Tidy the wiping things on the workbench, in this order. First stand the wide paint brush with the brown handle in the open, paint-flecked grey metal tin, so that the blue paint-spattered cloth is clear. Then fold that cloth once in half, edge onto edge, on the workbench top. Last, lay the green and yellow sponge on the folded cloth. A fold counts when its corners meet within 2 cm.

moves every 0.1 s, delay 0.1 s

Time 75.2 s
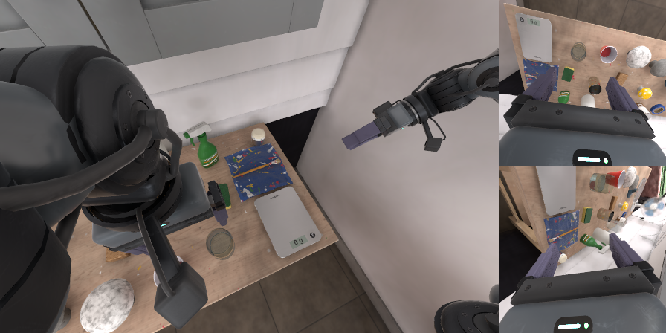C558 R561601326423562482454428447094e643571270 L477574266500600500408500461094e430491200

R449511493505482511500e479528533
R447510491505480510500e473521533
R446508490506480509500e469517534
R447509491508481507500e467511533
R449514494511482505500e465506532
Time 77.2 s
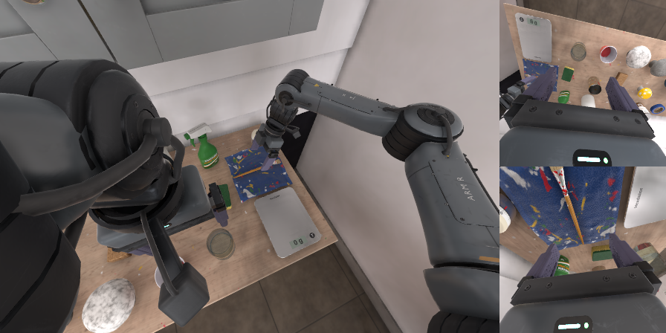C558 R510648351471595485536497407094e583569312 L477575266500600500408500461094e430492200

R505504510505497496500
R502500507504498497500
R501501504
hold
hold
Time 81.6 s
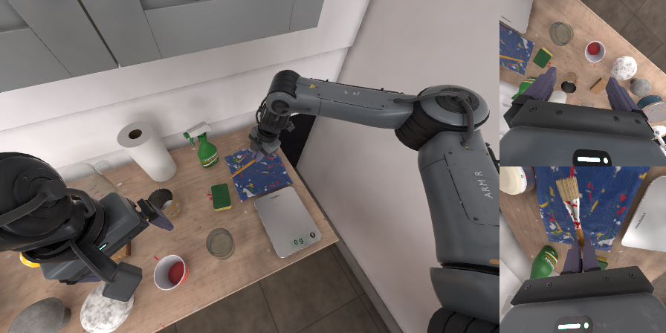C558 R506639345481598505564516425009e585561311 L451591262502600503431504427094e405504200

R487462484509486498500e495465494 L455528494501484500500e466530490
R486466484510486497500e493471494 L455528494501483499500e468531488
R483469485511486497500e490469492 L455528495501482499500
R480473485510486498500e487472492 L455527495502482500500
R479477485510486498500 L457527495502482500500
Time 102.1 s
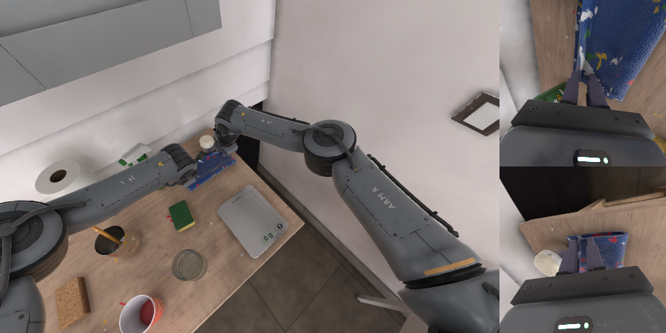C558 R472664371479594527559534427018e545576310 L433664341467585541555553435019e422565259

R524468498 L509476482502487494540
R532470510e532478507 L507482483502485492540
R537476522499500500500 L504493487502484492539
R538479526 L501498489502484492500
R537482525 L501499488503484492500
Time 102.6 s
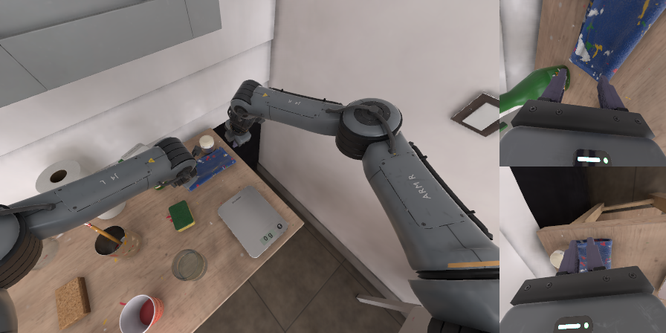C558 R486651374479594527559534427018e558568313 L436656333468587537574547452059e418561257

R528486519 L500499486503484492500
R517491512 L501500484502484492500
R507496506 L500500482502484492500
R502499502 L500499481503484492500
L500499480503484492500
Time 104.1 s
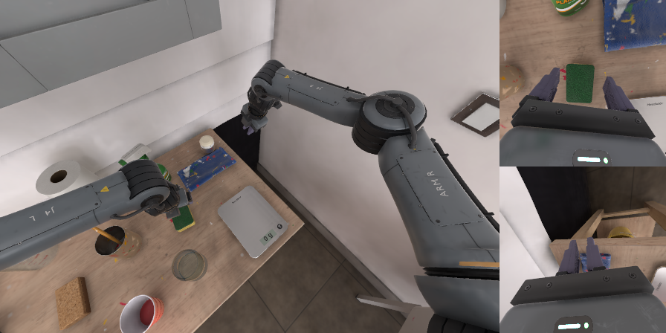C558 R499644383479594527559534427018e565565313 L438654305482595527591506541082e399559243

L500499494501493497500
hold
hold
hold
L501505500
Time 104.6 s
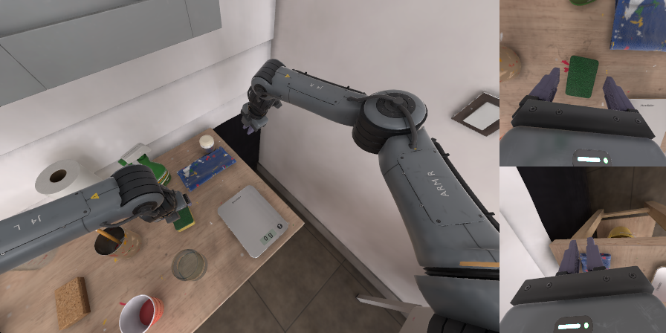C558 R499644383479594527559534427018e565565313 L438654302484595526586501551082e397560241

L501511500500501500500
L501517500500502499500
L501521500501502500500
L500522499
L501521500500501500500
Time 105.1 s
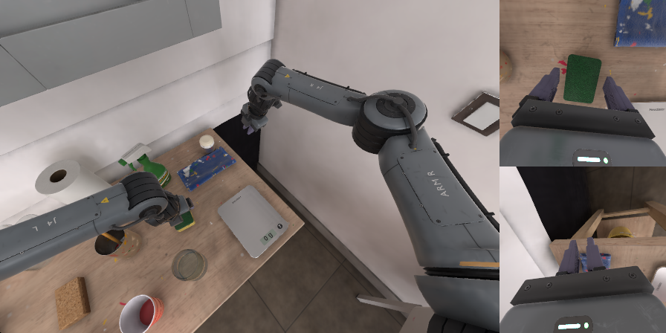C558 R499644383479594527559534427018e565565313 L438662302484595527587500549082e397564242

L500517500
L500512500
L500506500
hold
hold
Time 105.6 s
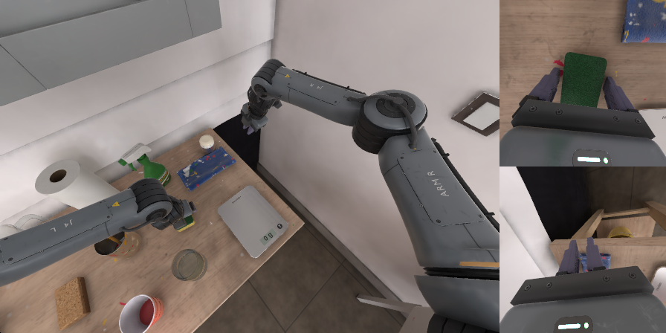C558 R499644383479594527559534427018e565565313 L438669302485595527587500548082e397569243

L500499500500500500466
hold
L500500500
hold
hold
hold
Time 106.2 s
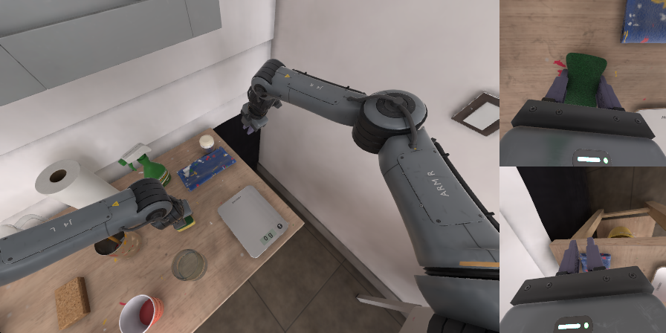C558 R499644383479594527559534427018e565565313 L438668302485595527587500548050e397569243

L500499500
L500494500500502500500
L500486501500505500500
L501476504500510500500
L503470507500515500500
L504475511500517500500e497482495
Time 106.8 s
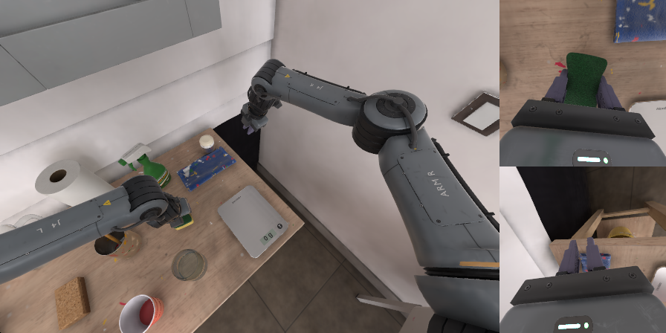C558 R499644383479594527559534427018e565565313 L439662303487595528591500541055e396565241

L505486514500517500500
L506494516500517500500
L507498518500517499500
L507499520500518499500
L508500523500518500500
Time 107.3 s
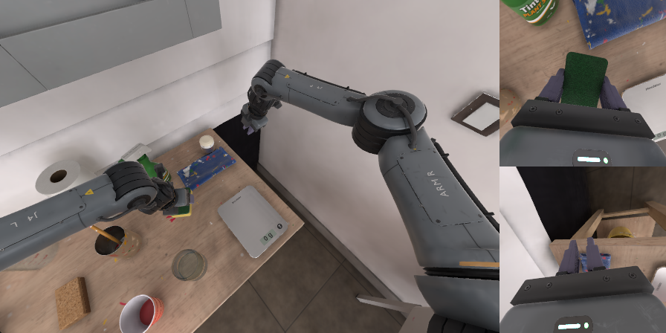C558 R499644383479594527559534427018e565565313 L442655312498595531600500506064e396560241

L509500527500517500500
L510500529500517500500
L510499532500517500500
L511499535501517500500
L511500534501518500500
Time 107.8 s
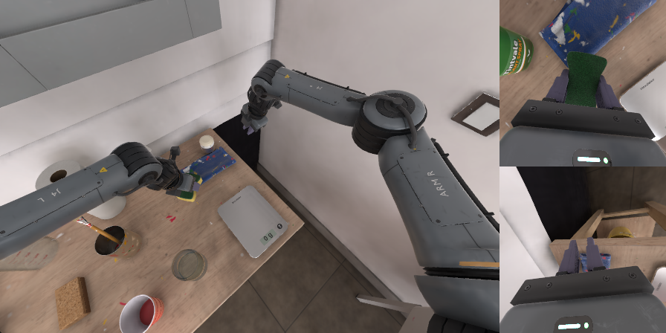C558 R499644383479594527559534427018e565565313 L446655326508595529597500476050e404561248

L510500531500518500500
L509500528500517500500
L508500525500517500500
L507500521500517500500
L507500519501517500500
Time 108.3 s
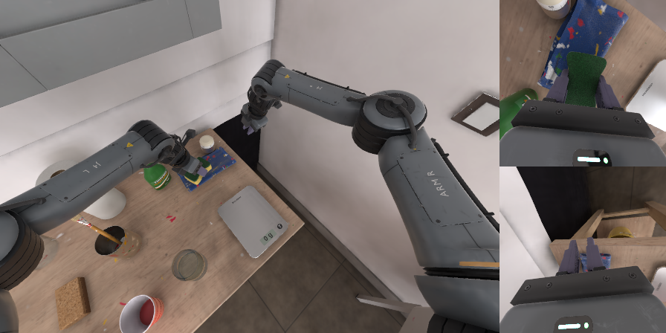C558 R499644383479594527559534427018e565565313 L452655344518595524581499442050e422564259

L507504520501517500500
L507509521500515500500
L506517514500510500500
L502523506
L498521501
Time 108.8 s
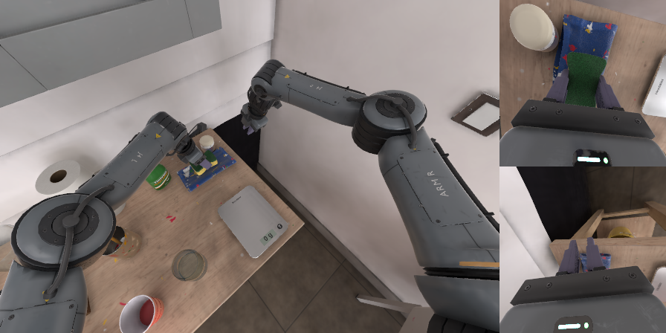C558 R499644383479594527559534427018e564565313 L456661353524595519563499423050e439574264

L499514500
L499507501
hold
hold
L500500500500501500527
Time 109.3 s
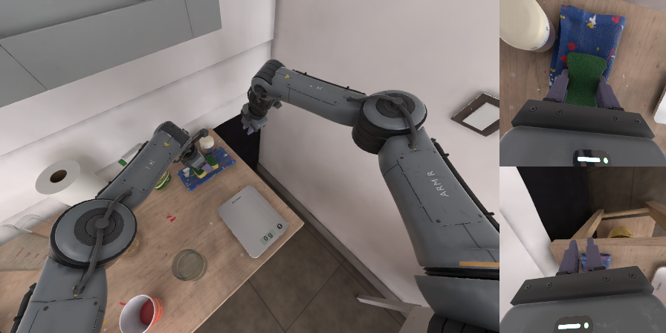C558 R499644383479594527559534427018e565565313 L455666353524595519564500423050e440577264

hold
hold
hold
hold
hold
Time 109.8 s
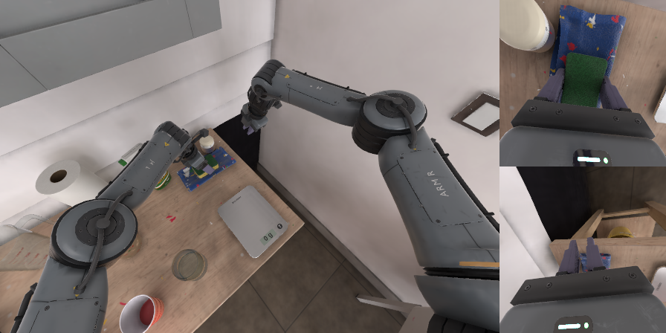C558 R499644383479594527559534427018e565565313 L455666353524595519563500422073e441577264

L500499500
L498493498
L496485496
L495473489
L497464481
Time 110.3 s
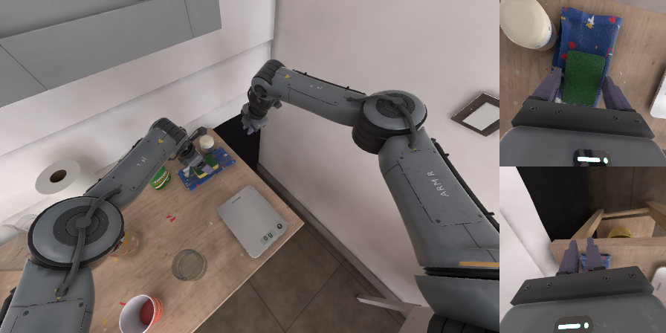C558 R499644383479594527559534427018e565565313 L455661351524595519563500422077e437573264

L500460473
L503461468
L504462467
L504465470
L503474477e484476484
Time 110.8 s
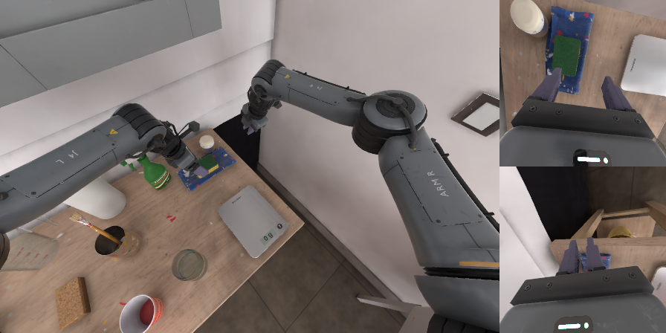C558 R499644383479594527559534427018e565565313 L455640336524595520563500422077e416554254

L502484485e492486491
L502493493e496495496
hold
L500500500
hold
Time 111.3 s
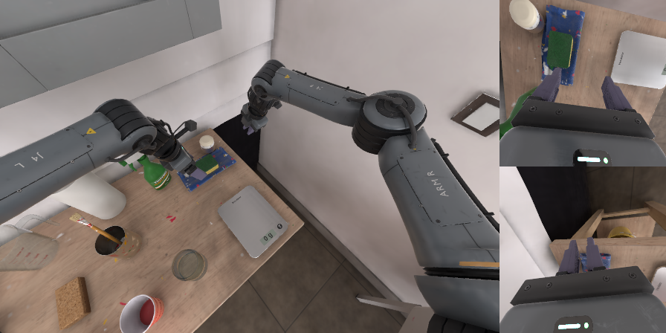C558 R499644383479594527559534427018e565565313 L456634330524595519563500422077e411547249

hold
hold
hold
hold
hold
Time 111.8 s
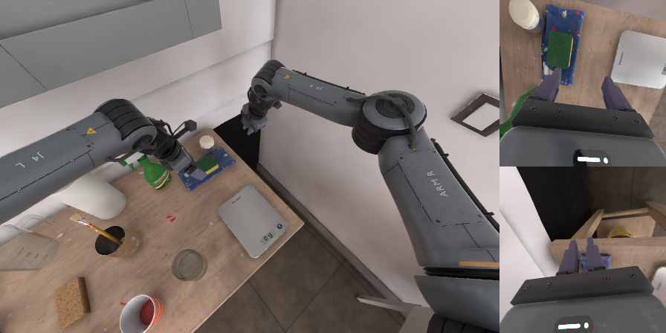C558 R499644383479594527559534427018e565565313 L456634330524595519563500422077e411547249

hold
hold
hold
hold
hold
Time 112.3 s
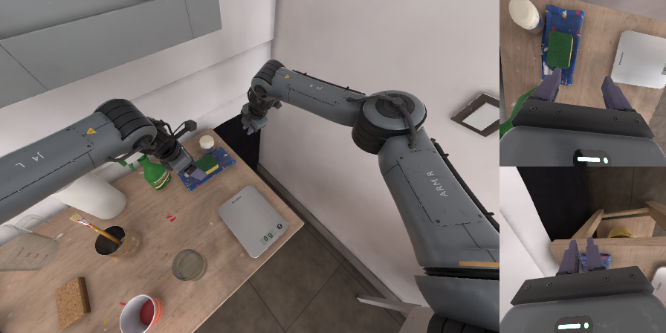C558 R499644383479594527559534427018e565565313 L456634330524595519563500422077e411547249

done
